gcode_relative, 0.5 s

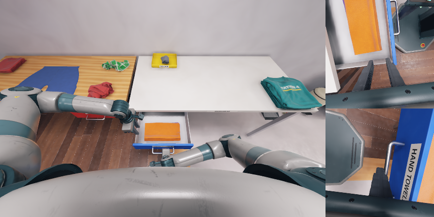R 264 -7 694, 32 8 -94, 95 -1 32, 0. L 389 169 893, 0 -10 -99, -100 -1 0, 36. Base. Head 0 57. Camera 122 1 1571, 54 0 -84, 0 -100 0

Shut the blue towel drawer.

T1 G91 G1 X48.2 Y-0.1 Z0.0
M100 (base) 0.3 -0.1 0.0
